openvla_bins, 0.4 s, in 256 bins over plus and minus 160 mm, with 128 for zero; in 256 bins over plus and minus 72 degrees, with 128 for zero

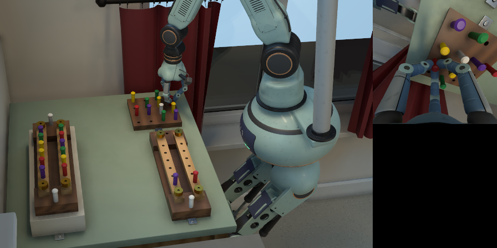R -53 -91 1996, -6 81 59, -99 3 -13, 7, tips 0 -12 146, 11 6 146, -9 5 146. Base. Camera 1155, 5 -81 -59

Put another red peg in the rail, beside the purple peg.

129 110 110 128 128 128 0 128 127 129 130 130 130 125 129 130 128 128 128
